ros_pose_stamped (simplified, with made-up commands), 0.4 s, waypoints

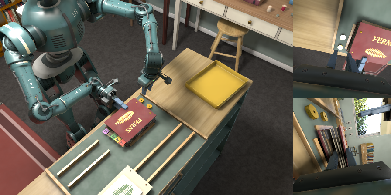R 493 -31 63, 99 0 -14, 14 0 99, 25. L 538 78 137, -17 0 -98, 0 -100 1, 29. Base. Camera 1084 -568 1085, -42 49 -76, 76 64 0
right_pose: {position: {x: 0.4934, y: -0.0313, z: 0.0630}, orientation: {x: 0.534, y: 0.534, z: 0.464, w: 0.464}}
right_gripper: {position: 0.0252}
left_pose: {position: {x: 0.5385, y: 0.0775, z: 0.1370}, orientation: {x: 0.996, y: 0.000, z: -0.087, w: 0.003}}
left_gripper: {position: 0.0289}
base: {forward: 0.0000, left: 0.0000, turn_left: 0.000}

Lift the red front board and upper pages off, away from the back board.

right_pose: {position: {x: 0.4951, y: -0.0326, z: 0.0870}, orientation: {x: 0.531, y: 0.528, z: 0.466, w: 0.471}}
right_gripper: {position: 0.0228}
left_pose: {position: {x: 0.5385, y: 0.0772, z: 0.1370}, orientation: {x: 0.996, y: 0.000, z: -0.087, w: 0.002}}
base: {forward: -0.0001, left: 0.0001, turn_left: 0.000}
